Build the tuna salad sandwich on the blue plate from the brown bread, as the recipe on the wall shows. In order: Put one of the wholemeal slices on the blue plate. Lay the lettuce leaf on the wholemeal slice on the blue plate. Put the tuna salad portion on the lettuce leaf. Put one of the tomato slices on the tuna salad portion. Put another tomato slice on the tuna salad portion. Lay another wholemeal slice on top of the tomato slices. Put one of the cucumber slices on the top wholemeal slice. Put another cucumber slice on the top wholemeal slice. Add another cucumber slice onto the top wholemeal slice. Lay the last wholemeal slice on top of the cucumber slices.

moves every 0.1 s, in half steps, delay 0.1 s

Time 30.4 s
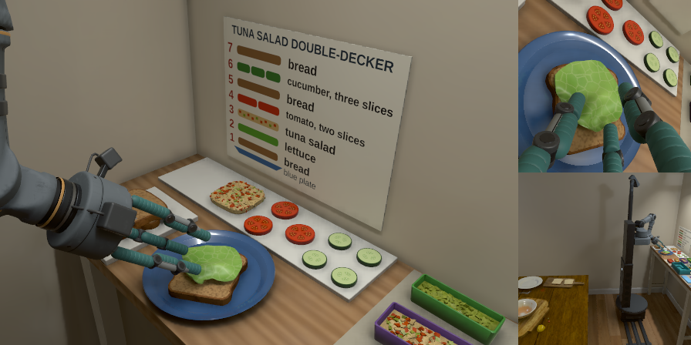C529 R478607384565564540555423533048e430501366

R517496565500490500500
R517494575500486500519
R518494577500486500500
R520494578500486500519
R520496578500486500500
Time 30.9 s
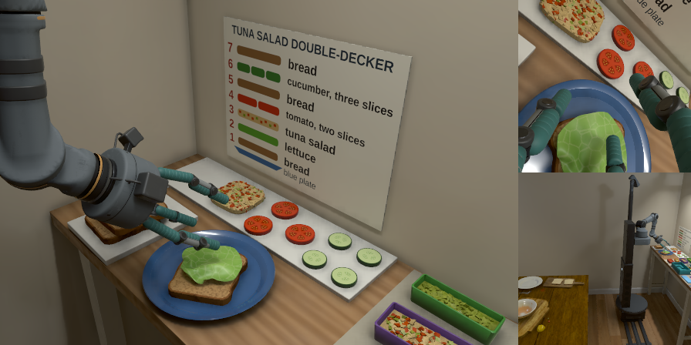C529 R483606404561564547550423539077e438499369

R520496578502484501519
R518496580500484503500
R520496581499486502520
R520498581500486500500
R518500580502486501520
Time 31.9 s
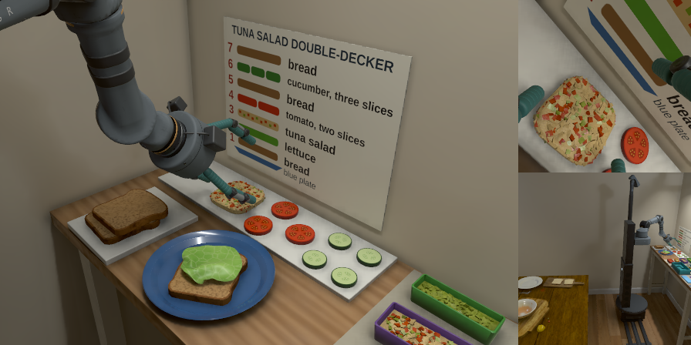C529 R492608442549565558541424550122e451505375

hold
R500500500
hold
hold
R512506511
R521512518
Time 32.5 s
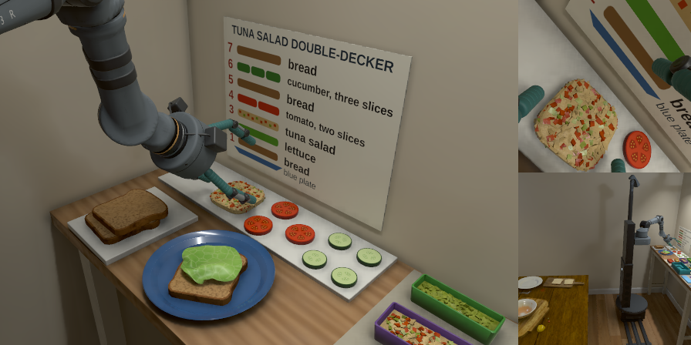C529 R492608443549565559541424550122e452507375

R520520517
R509524508
R500522500
R496516499503500500485
R495510496
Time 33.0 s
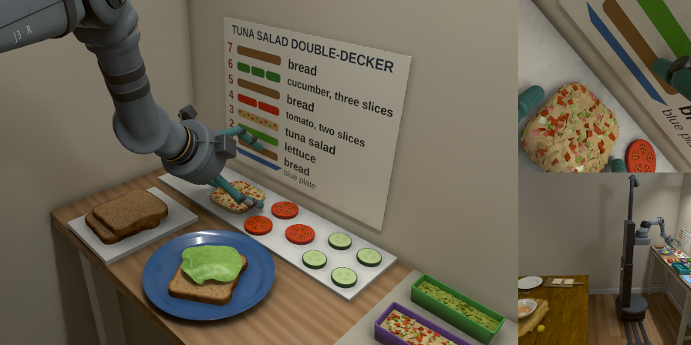C529 R496613445549565558541424550122e454512376

R495504493500500500475
R494504495
R493504496
hold
hold
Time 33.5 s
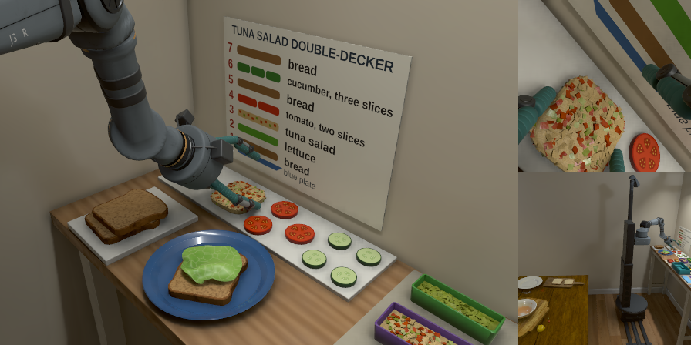C529 R494614444549564559541423549100e453513376

hold
R499486502
R498470496500498500507
R498460472500490500500
R493460444501482498500
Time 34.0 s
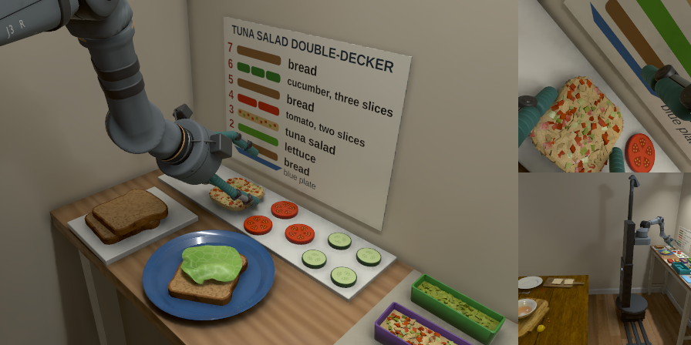C529 R494610443548564560540423550099e453510375

R490476420500476500500
R486494406498472499500
R483502401498468499500
R482504399500466500500
R483502398500468500500
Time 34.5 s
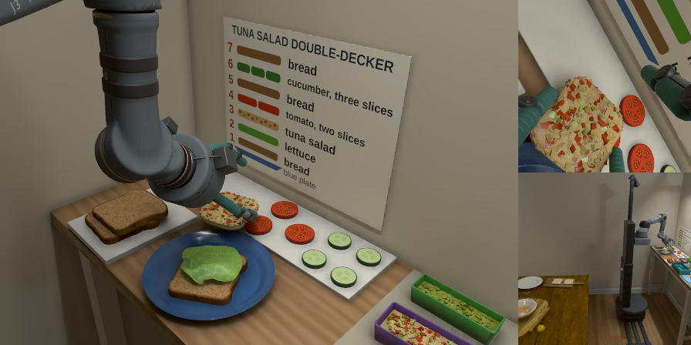C529 R490606419532564570526423559099e465499369

R483502398499468502500
R483504403499468502500
R485504413502470501500e613528431
R490500435502478501500e587520433
R491498458500486500500e552508450
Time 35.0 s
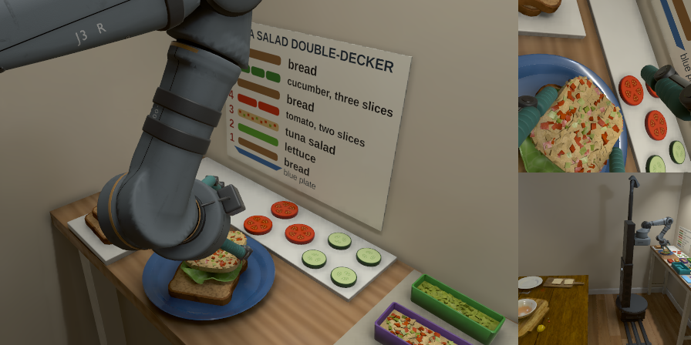C529 R485606392510564576509423563099e496505353

R496500478e524502473
hold
hold
hold
hold
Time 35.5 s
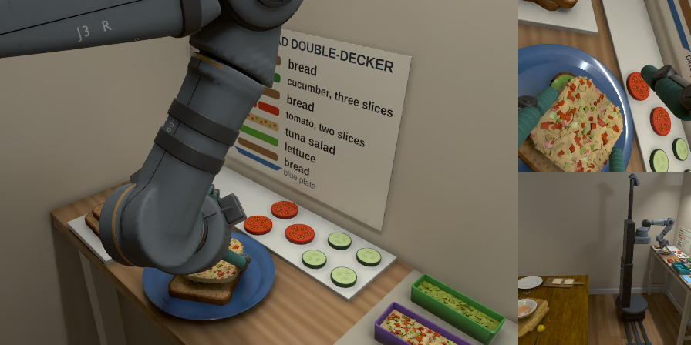C529 R485606390508564576507423564099e499506349

hold
hold
R500498500
hold
hold
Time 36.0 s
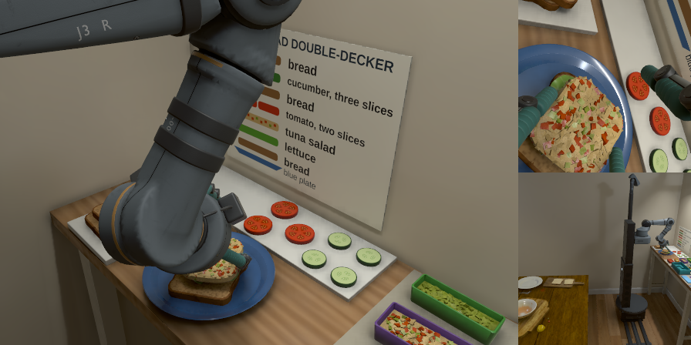C529 R485606390508564576507423564099e499505349

hold
R497510500500498500500
R493520502
R492522503
R492518503499500502510
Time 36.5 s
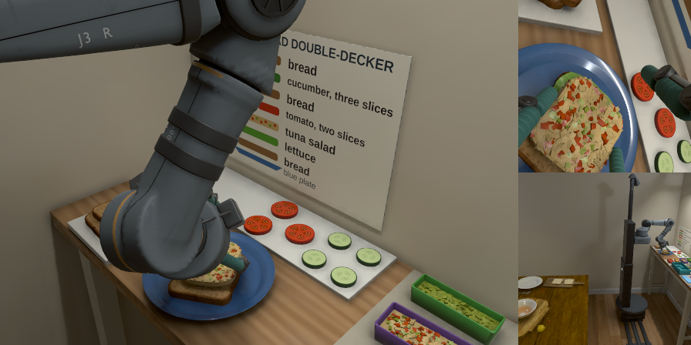C529 R484609390507564576506423564099e499508350

R495510503499500502509
R499504507500500500516
R502500507
R500500506
hold
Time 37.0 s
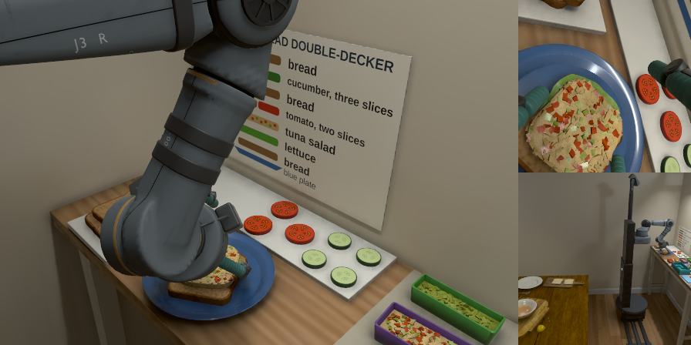C529 R483611392507564576506423564116e497509352

hold
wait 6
R499500502
hold
hold
hold
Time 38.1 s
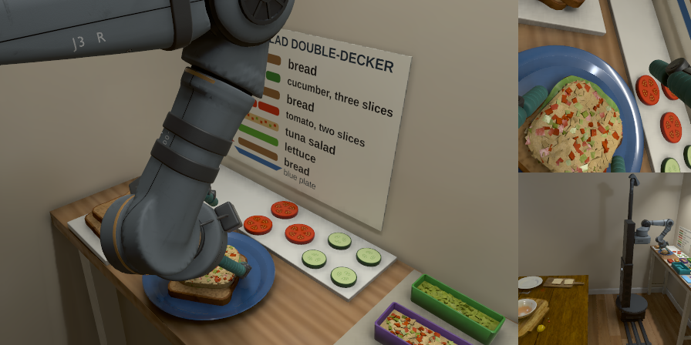C529 R483611392507564576506423564116e497509352

R502482501
R503462503497502500493
R509452511487504499500
R514452523477508502486e430382516
R519470530470512501500e417388523
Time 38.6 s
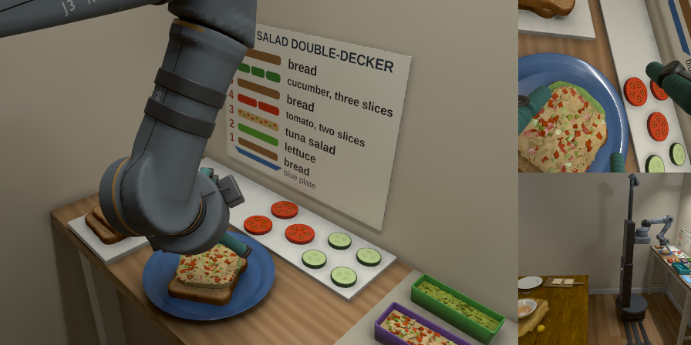C529 R485601394509571570509430570105e489492354

R519490533466512500488
R521500534465510501500
R521504534466508502488
R521504531466508505500
R518504529468508506488
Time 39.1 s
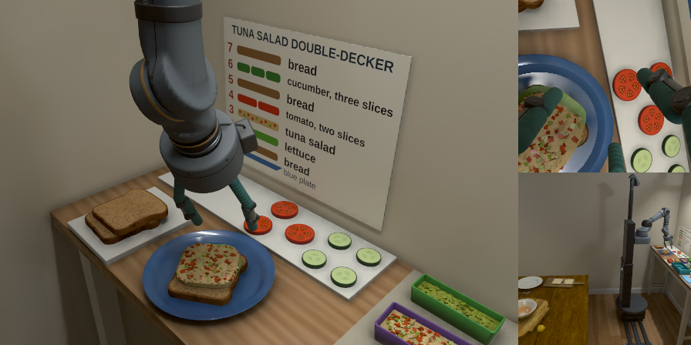C529 R490601403513588546515453587087e476478359

R514504523473506506500
R512504516479504506500
R517504514483502504500
R515504513483502504492
R514508517479504509500
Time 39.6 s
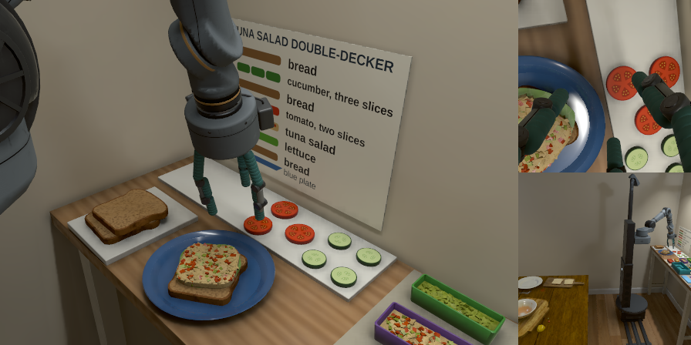C529 R495602409510597522521476595074e479478365

R516516527473504513490
R518528534474502515500
R520540538480502511500
R521544534485504508500
R516538524
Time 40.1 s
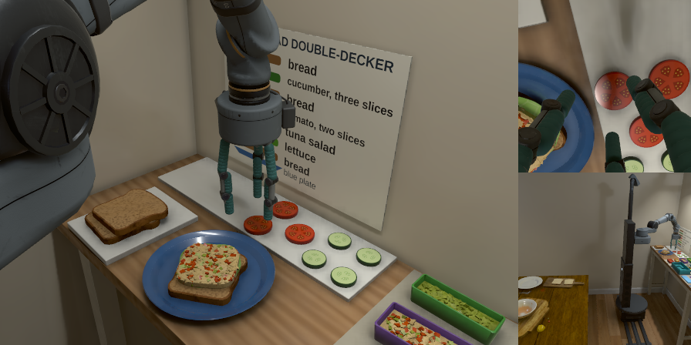C529 R500609417501600501525499597064e486495371

R511526515
R503512508
R502502504
hold
hold
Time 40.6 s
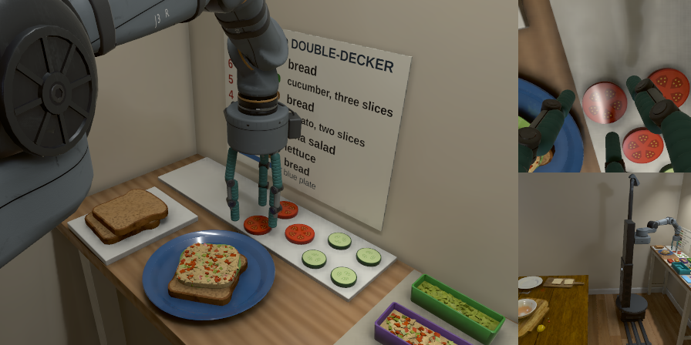C529 R502614419500600500526500597064e487507373

hold
R501512498
R501526496500500500495
R501526496
R503516500
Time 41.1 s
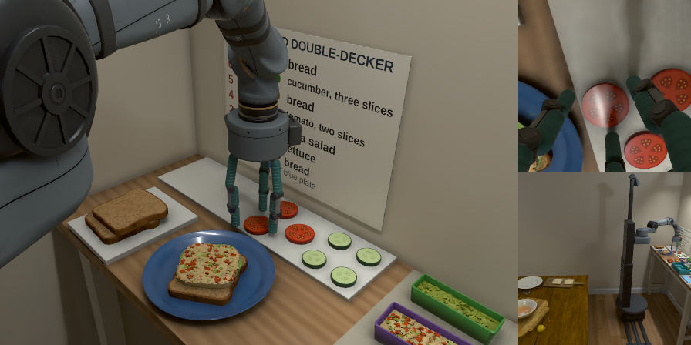C529 R502618419500600500526500597060e488509373

hold
hold
R500500500500500500490
hold
hold
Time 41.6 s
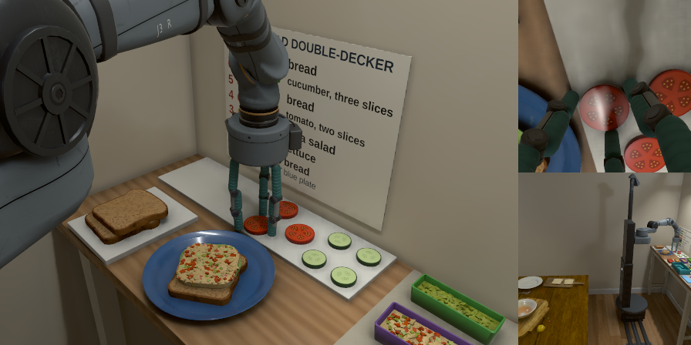C529 R503619419500600500526500597050e488510373

hold
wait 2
R500486500
R498470499
R491456489
R480450477
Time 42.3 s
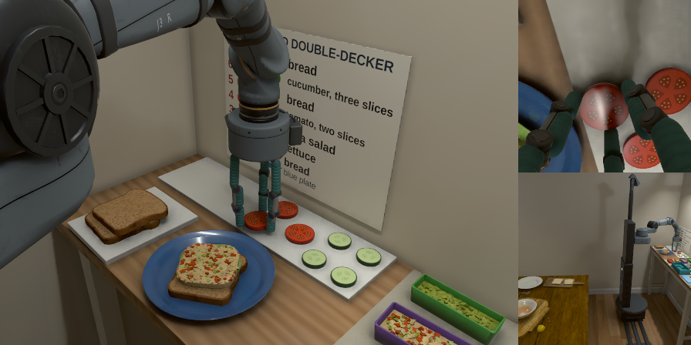C529 R502615418500600500526500597050e487504372

R463464457
R446484440
R440496432497498500500
R441500430
R446502434
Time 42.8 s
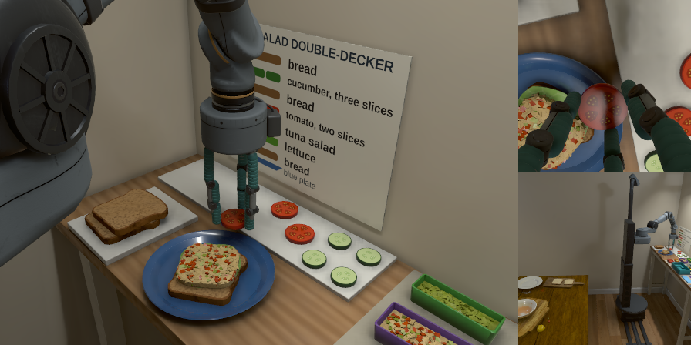C529 R490608404500600501525499597050e480486369

R451502441
R464502456
R477500472
R489500488
hold
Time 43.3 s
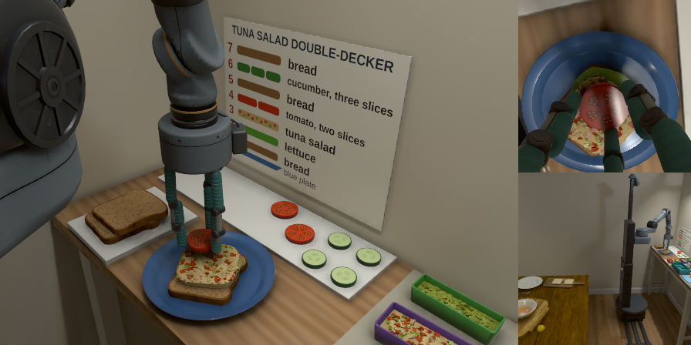C529 R480608393500600500525500597050e475481367

hold
R501510498
R501520498500502500503
R501522498
R502516501500500500509
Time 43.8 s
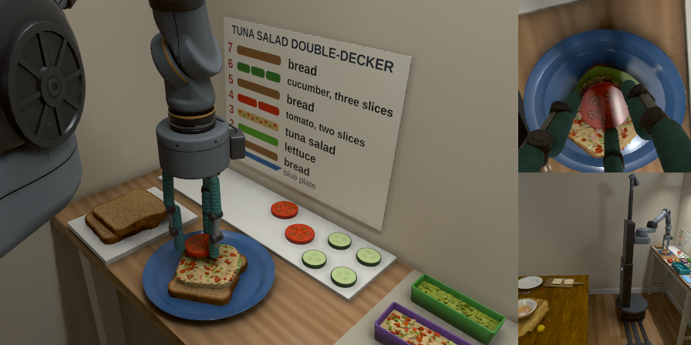C529 R480611392500600500526500597053e476483368

R502508501
R500502500
hold
hold
hold
R500486500500500500503
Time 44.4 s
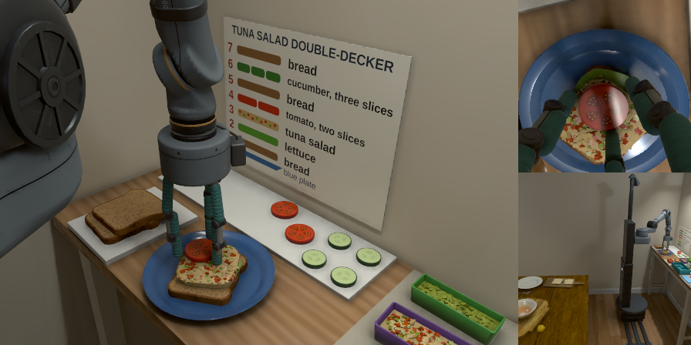C529 R480612392500600500526500597061e476484369

R506470502
R525460511500504500500
R547462522500510500500
R567478532499514502500
R581492538500516500500
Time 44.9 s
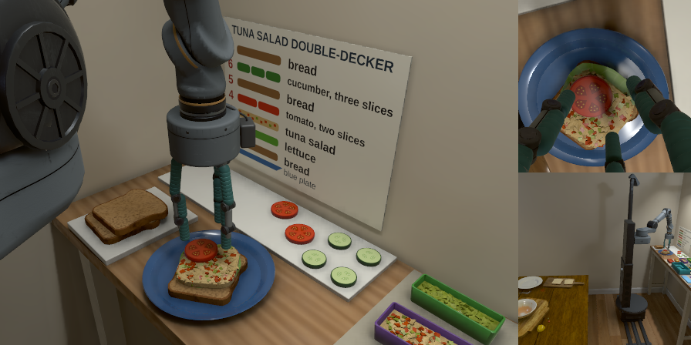C529 R487604396500600500530500595064e481481366

R585500539500518500500
R585502539500518500500
R585506539501516498500
R582514540501514498500
R570530535503512500500
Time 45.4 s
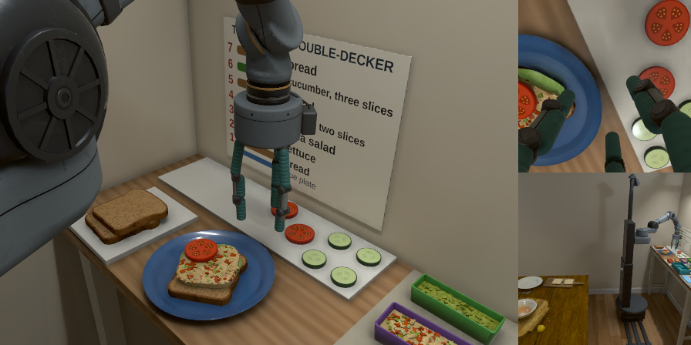C529 R510605406500600499545501589064e495494367

R554540529503508500500
R535538520
R518528513
R508514507
hold
